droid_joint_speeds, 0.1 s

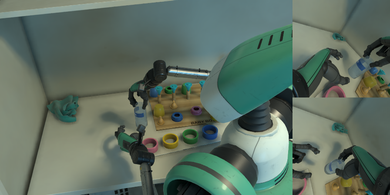R joints 68 45 -57 101 47 -77 42, 586 -163 142, 1 -1 -100, 99 11 1, 30, tips 15 23 124, 23 68 125, 6 69 125, -10 43 56, -22 42 51. L joints 21 12 -41 100 -12 -33 109, 556 -80 71, 40 -85 -34, -90 -43 0, 74, tips 15 -2 124, 24 -91 126, 6 -91 125, -10 -40 66, -22 -39 59. Torso joints 255. Base. Camera -126 545 883, 56 -60 -57, -76 -65 -6

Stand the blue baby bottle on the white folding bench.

[-0.13, -0.01, -0.05, -0.03, -0.11, 0.14, 0.03, 0.84, -0.005, -0.015, 0.009, 0.000, 0.000, 0.000, 0.000, 0.000, 0.000, 0.000, 0.000, 0.000, 0.000, 0.000, 0.000, 0.00, 0.00, 0.00, 0.00, 0.00, 0.00, 0.00, 0.23, 0.000, 0.000, 0.000, 0.000, 0.000, 0.000, 0.000, 0.000, 0.000, 0.000, 0.000, 0.000, 0.000, 0.000, 0.000, 0.000, 0.000, 0.000, 0.00]
